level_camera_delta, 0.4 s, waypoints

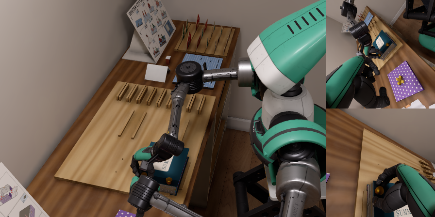R -63 1047 1022, -1 100 2, -76 -2 65, 29, tips 15 25 124, 24 69 125, 6 69 126, -10 40 66, -22 39 59. L -53 904 755, -28 96 9, -28 0 -96, 18, tips 17 -23 107, 17 -70 108, 6 -44 74, -10 -40 66, -21 -39 59. Base. Camera 1923, 0 60 80, 100 0 0

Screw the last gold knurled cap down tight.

R502502501500440499501t500500500i500500501m500500500r500500500l500500501 L500500500500500500499t500500500i501500500m500500500r500500499l500500499
